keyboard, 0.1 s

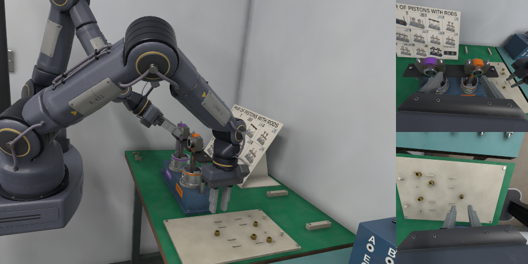R 97 400 728, -1 100 0, -87 -1 -50, 27. L -55 253 965, 82 54 19, 25 -4 -97, 92. Base. Camera 484, 3 25 97, 100 -10 0

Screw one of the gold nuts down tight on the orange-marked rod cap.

R> d1 f8 s3 L> d9 f5 s13 i1 q2 l2
